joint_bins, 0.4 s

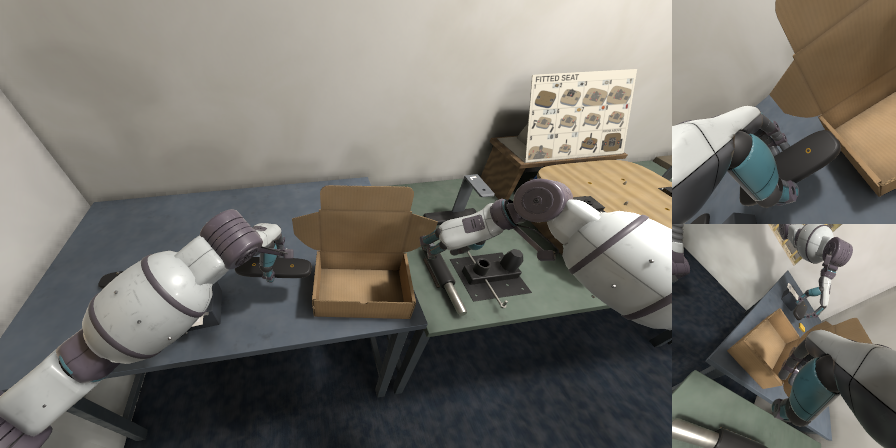R joints 51 54 -43 104 88 -63 -74, 658 -228 174, 37 4 -93, -13 99 -1, 35, tips 21 30 153, 30 85 154, 6 85 154. L joints 33 41 -31 122 20 -85 46, 607 213 136, 1 1 -100, -100 -5 -1, 51, tips 21 -20 153, 33 -91 155, 9 -91 154. Torso joints 539. Base. Head 5 44. Camera 148 7 741, 72 6 -69, 9 -100 0

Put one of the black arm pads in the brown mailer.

128 128 128 128 128 128 128 75 128 128 128 128 128 128 128 128 128 144 88 102 118 98 105 136 78 128 128 128 128 128 128 128 128 128 128 128 128 128 128 128
